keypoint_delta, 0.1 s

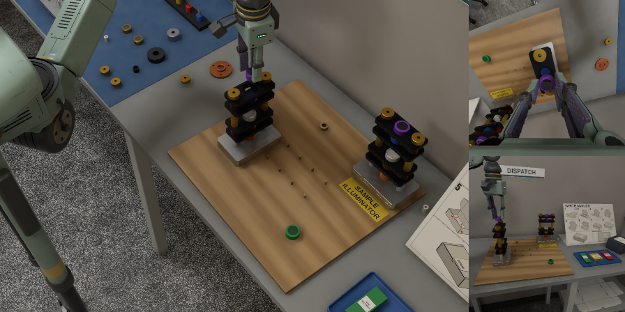R 26 857 872, 1 100 1, -35 0 94, 28. Base. Camera 1909, -1 80 60, 100 1 0

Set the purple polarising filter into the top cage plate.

R495506496490499523509500471 B500500500
